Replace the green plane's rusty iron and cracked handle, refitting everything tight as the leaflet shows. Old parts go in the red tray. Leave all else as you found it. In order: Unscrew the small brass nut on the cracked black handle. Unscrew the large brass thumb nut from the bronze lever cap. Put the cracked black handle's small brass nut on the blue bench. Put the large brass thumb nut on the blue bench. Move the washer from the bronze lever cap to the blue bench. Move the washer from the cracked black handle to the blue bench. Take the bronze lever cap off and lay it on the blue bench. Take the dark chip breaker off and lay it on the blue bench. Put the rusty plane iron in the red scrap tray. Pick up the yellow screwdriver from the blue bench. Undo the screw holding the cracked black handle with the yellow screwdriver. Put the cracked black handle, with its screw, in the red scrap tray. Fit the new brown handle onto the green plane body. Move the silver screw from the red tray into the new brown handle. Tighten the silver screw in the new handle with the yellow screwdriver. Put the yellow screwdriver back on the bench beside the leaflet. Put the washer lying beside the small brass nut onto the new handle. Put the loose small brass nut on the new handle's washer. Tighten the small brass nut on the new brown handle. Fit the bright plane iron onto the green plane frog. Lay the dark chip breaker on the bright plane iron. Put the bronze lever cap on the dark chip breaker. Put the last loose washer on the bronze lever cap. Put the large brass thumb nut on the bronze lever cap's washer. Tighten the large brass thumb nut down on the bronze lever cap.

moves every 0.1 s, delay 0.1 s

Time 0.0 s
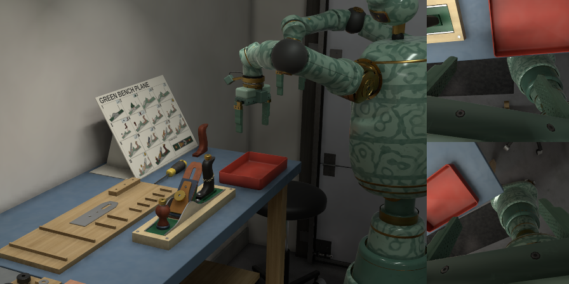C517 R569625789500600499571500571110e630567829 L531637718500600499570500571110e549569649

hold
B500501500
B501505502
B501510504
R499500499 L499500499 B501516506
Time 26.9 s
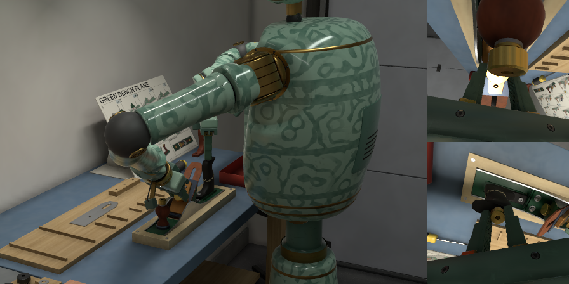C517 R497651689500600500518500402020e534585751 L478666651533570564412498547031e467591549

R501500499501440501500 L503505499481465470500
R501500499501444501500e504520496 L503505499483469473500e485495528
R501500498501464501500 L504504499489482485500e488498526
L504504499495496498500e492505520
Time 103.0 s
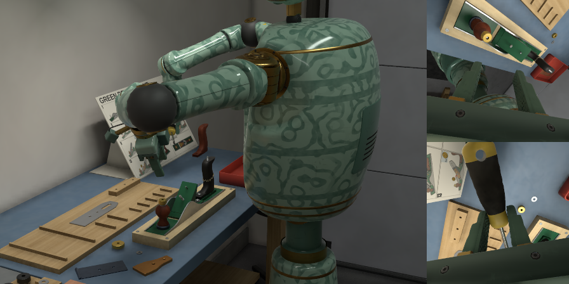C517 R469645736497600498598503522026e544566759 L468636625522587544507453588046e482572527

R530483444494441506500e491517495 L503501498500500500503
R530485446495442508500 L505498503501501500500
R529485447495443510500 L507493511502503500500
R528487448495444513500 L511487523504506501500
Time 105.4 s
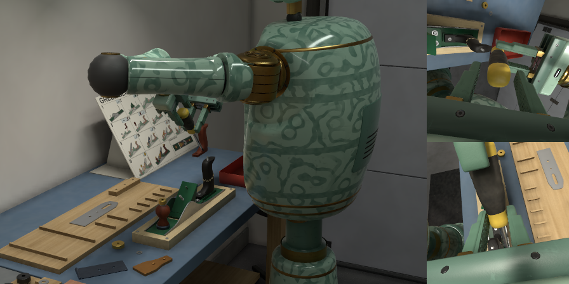C517 R485629683467571437411500546026e562594765 L481616675531575559534434566049e457564567

L512519513499498500500
L510515510
L507509505
hold
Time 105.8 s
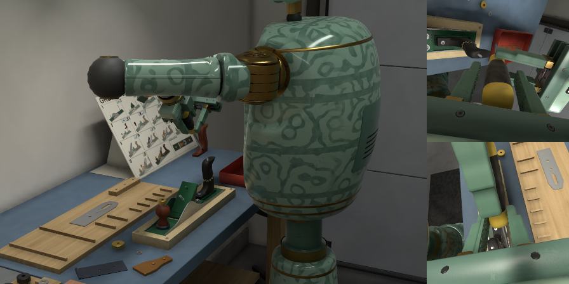C517 R485629683467571437411500546026e562594765 L484623681530575559534434567049e456567575

hold
L506502498499498499460
L507502499499499499460
L507502499499499500460
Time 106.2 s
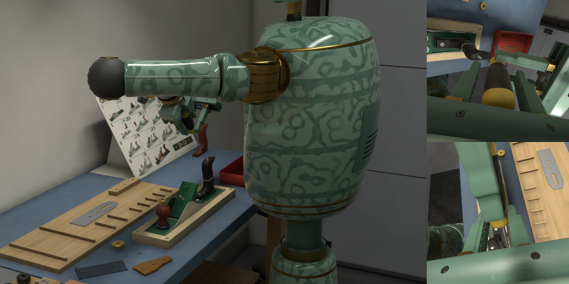C517 R485629683467571437411500546026e562594765 L483624681530575559534434567043e455567576

L507501499499499500490
L507501498499499500490
L507501498499499499490
hold
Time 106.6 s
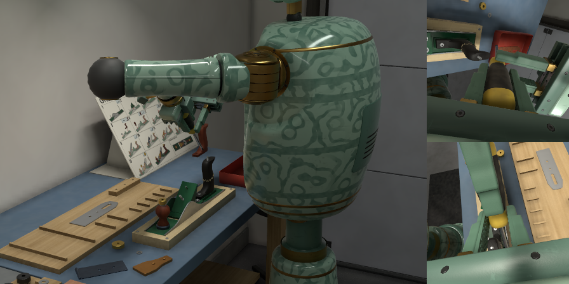C517 R485629683467571437411499546026e563594765 L483624681530575559534433566029e455567576

hold
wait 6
R506500495501499500516
hold
hold
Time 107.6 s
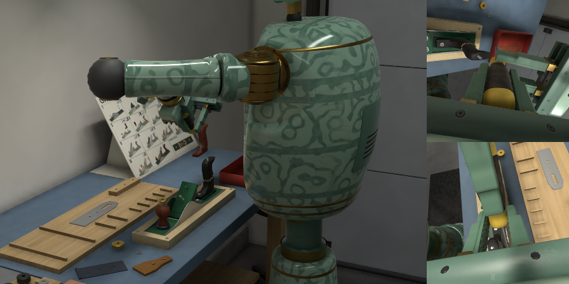C517 R485629683467571437411499546038e563594765 L484624681531574559534433566029e455567576

R505501495 L507502499
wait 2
R506498496
R509493501
R513487507 L506500498498500502500
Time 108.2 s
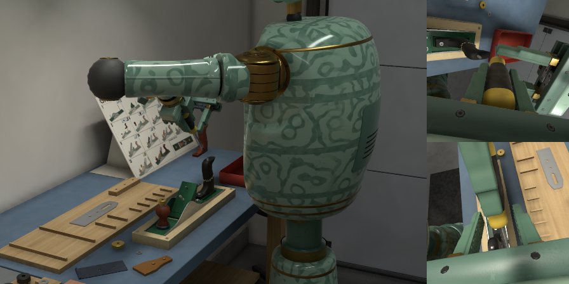C517 R485629683467571437411500546042e563594765 L484624681531574559534433566029e455568576

R517481514501498500500 L507498496498505506500
R523483520505498498500 L509494493497512513500
R530496527513499494500 L510488489496522521500
R538511533522499489500 L510483485495531527500e499483521
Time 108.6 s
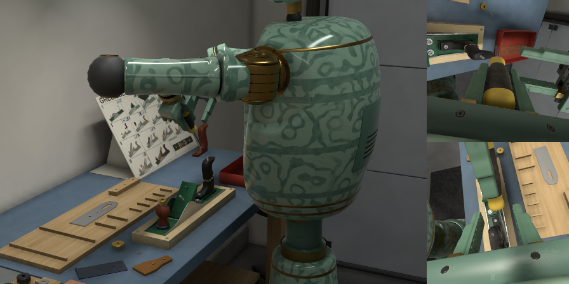C517 R489622691468573439411499546042e569588768 L484623680529578556545437564029e455565577

R544522538529498486500e488490498 L511480483494537529500e501480523
R547526541532498484500e486484499 L511479482492541528500e501482525
R546527540532499484500 L511478483491544526500e502485527
R539521536528499486500 L510479485491546523500
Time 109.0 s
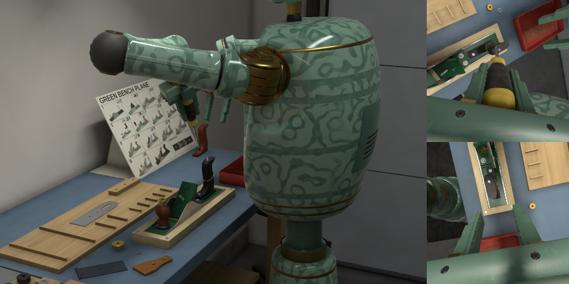C517 R504629708484594469411500546042e574580771 L485615674519591538589468533029e457553582

R530516525521498489500 L508486488492548521500
R520509514514498493500 L507493494494549518500
R511505505 L507501500496551514500
R506502499 L507507504498552512500
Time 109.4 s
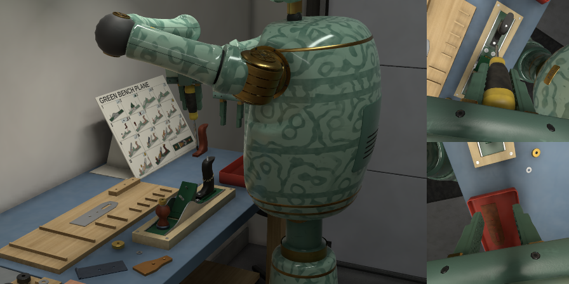C517 R515636720499600498411500546042e573575771 L486608669509598519595497470029e459546589

L507510506499552510500
L506510506499552509500
L506510507498552508500
L506510507498552508500
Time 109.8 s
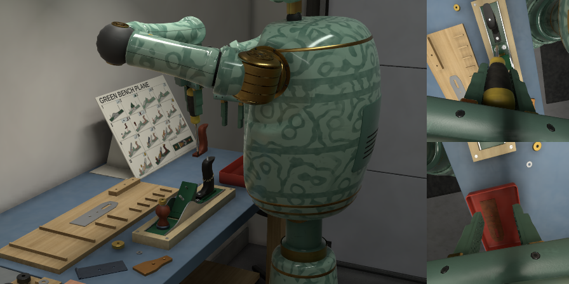C517 R516636721500600500411500546042e573575771 L488612671505599510548506412029e458553598

L507511507498553507500
L507511507498553505500
L506513507498552504500
L506517506498553503500
